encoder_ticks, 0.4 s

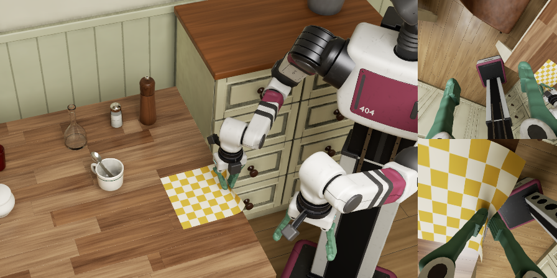R joints -38 23 120 21 -81 -45, 135 -375 22, 1 0 -100, -71 71 -1, 2. L joints 91 -5 31 -162 114 -149, 523 -66 387, 0 0 -100, 0 -100 0, 100. Torso joints 840. Camera 1413 52 1532, -66 -26 -70, -40 91 5
1615,2304,3418,2291,1123,1538,2,3080,1986,2401,201,3343,353,100,840

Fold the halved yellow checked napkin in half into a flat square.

1627,2473,3489,2369,1124,1664,4,3089,1986,2380,203,3332,350,100,840
